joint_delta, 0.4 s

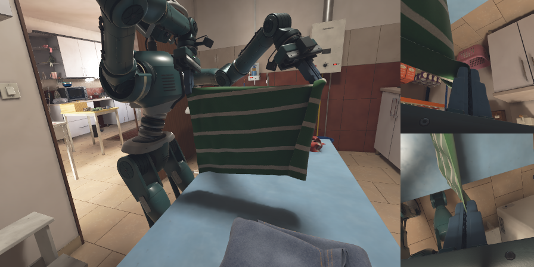R joints 122 40 -89 135 -62 106 -87, 275 -174 1145, 11 -31 -95, 1 -95 31, 2. L joints 82 -24 -29 40 24 -81 172, 638 -160 1146, 50 -35 -79, 72 68 16, 2. Torso joints 432. Base. Camera 574 -763 1172, -40 88 -25, 91 40 -8

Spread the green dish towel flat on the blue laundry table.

R498476436509476444512498 L463514497519510496475498 T501 B500500500
